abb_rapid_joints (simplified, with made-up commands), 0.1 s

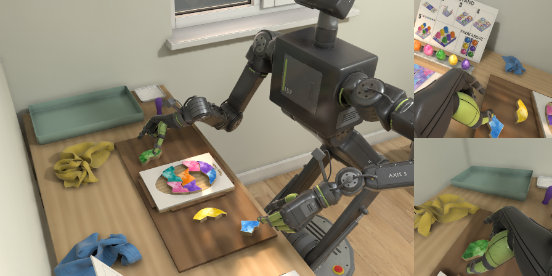R joints 20 12 -21 117 -30 -105 108, 514 -257 70, 66 3 -75, 4 -100 -1, 62, tips 15 -6 124, 15 98 126, 7 43 74, -10 41 66, -21 39 60. L joints 53 93 -74 132 28 -21 122, 430 263 132, 32 -72 -61, -91 -41 1, 20, tips 15 -22 124, 15 -72 125, 6 -43 74, -10 -40 66, -22 -39 59. Torso joints 347. Base. Camera 1010 867 953, -45 -68 -58, -84 55 0
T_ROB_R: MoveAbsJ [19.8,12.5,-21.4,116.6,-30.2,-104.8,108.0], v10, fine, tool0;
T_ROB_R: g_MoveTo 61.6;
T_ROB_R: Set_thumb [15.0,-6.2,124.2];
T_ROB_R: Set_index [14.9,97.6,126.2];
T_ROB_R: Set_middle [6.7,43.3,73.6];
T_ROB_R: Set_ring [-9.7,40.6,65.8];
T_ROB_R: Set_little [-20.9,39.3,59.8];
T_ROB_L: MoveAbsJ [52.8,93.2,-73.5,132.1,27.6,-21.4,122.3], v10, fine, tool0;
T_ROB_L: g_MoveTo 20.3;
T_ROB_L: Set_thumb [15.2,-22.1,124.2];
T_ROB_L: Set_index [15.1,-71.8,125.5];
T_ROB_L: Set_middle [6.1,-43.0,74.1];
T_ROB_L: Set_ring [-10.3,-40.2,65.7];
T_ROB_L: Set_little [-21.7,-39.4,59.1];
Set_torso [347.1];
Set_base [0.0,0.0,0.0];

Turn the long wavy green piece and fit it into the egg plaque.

T_ROB_R: MoveAbsJ [18.7,16.4,-19.6,119.2,-21.8,-101.4,102.7], v200, fine, tool0;
T_ROB_R: g_MoveTo 45.6;
T_ROB_R: Set_thumb [15.0,6.9,119.0];
T_ROB_R: Set_index [14.9,90.7,125.5];
T_ROB_R: Set_middle [6.7,44.0,73.1];
T_ROB_R: Set_little [-20.6,39.3,59.9];
T_ROB_L: MoveAbsJ [52.8,93.1,-73.6,132.1,27.3,-21.4,122.5], v10, fine, tool0;
T_ROB_L: Set_thumb [15.3,-22.0,124.3];
T_ROB_L: Set_index [15.0,-71.3,125.4];
T_ROB_L: Set_middle [6.0,-43.2,74.4];
T_ROB_L: Set_ring [-10.4,-40.4,65.8];
T_ROB_L: Set_little [-21.4,-39.3,59.1];
